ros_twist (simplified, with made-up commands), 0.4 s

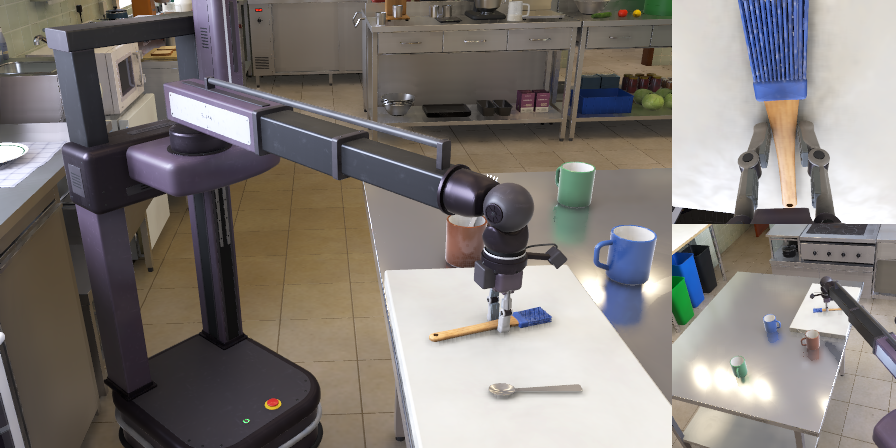R 974 -98 934, 0 0 -100, 87 -49 -1, 21. Camera 1441 -950 1517, -64 66 -40, 72 69 -2

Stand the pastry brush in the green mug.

twist: {linear: {x: 0.000, y: 0.000, z: 0.027}, angular: {x: 0.00, y: 0.00, z: 0.00}}
gripper: {position: 0.000}
